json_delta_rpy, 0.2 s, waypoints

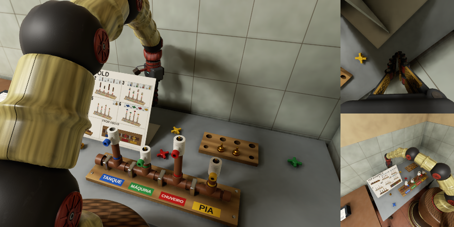R 786 -134 92, 0 0 -100, 87 50 0, 4. Base. Camera -118 -166 638, 82 -4 -57, -4 -100 2

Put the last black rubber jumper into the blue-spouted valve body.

{"arm": {"position": {"x": -1.0, "y": 0.7, "z": 57.4}, "rotation": {"roll": 0.4, "pitch": 0.4, "yaw": 1.5}, "grip": 0.00}, "base": {"forward": 0.1, "left": -0.2, "turn_left": 0.0}}
